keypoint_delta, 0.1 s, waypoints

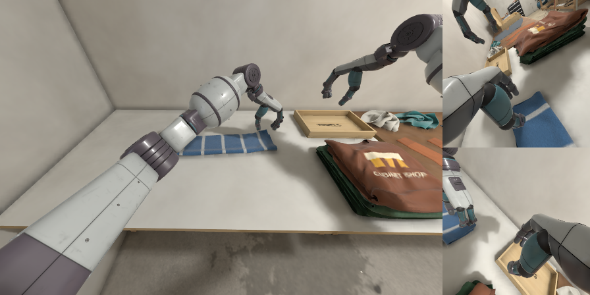R 471 267 608, 0 100 0, -33 0 94, 52, tips 21 22 153, 29 94 154, 6 94 155. L 215 406 602, 1 100 0, -99 1 -10, 53, tips 22 -21 153, 30 -95 155, 6 -94 154. Base. Head 0 42. Camera 505, 0 67 74, 100 0 0

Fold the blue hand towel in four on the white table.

R500500500500500494498501503t500500500i500500500m500500500 L531530500493499503503501497t500500500i500500499m500500500 B500500500 E501500
